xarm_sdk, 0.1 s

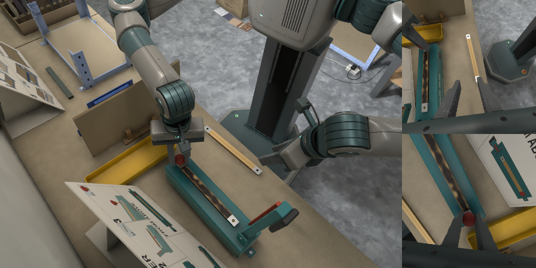R 653 28 105, 0 0 -100, 72 -70 0, 28. L 523 233 183, -8 -46 -88, -99 17 0, 40. Base. Camera 962 344 862, -45 -35 -82, -64 77 2
right.set_servo_cartesian([653.3, 27.9, 104.7, 179.9, -0.1, 45.7])
right.set_gripper_position(184)
left.set_servo_cartesian([523.3, 233.1, 183.3, -180.0, -28.1, -99.9])
left.set_gripper_position(267)
base.move(0.0, 0.0, 0.0)

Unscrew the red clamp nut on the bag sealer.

right.set_servo_cartesian([653.5, 27.8, 108.6, 180.2, 0.3, 47.1])
right.set_gripper_position(6)
left.set_servo_cartesian([522.9, 233.4, 183.5, -179.9, -28.1, -99.9])
base.move(0.0, 0.1, 0.0)
